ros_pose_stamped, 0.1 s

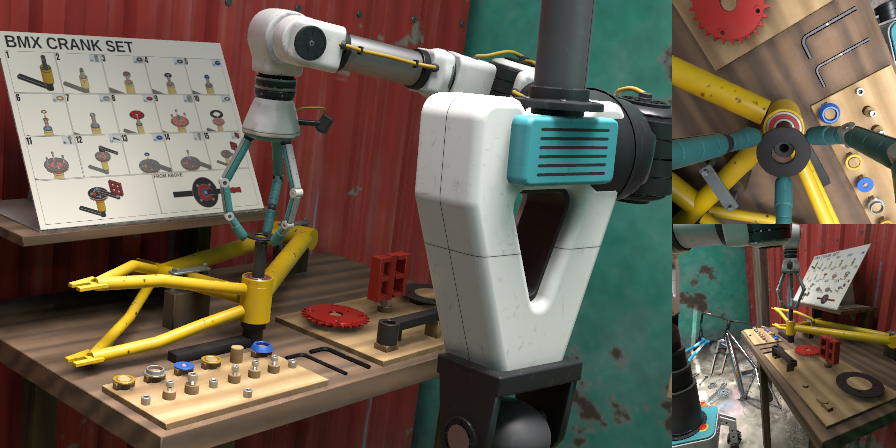R 550 -37 176, 0 0 -100, -64 76 0, 43, tips 0 -28 199, 25 13 200, -24 13 200. Base. Camera -675 800 531, 76 -61 -22, -60 -79 11
pose: {position: {x: 0.5496, y: -0.0369, z: 0.1757}, orientation: {x: -0.343, y: 0.939, z: 0.000, w: 0.000}}
gripper: {position: 0.0428}
thumb: {thumb_x: 0.0000, thumb_y: -0.0284, thumb_z: 0.1993}
index: {index_x: 0.0246, index_y: 0.0133, index_z: 0.2002}
middle: {middle_x: -0.0237, middle_y: 0.0132, middle_z: 0.1998}
base: {forward: 0.0000, left: 0.0000, turn_left: 0.000}

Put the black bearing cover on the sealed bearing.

pose: {position: {x: 0.5492, y: -0.0381, z: 0.1747}, orientation: {x: -0.343, y: 0.939, z: 0.001, w: 0.001}}
gripper: {position: 0.0276}
thumb: {thumb_x: 0.0000, thumb_y: -0.0263, thumb_z: 0.1990}
index: {index_x: 0.0207, index_y: 0.0121, index_z: 0.1996}
middle: {middle_x: -0.0202, middle_y: 0.0117, middle_z: 0.1990}
base: {forward: 0.0000, left: 0.0001, turn_left: 0.000}
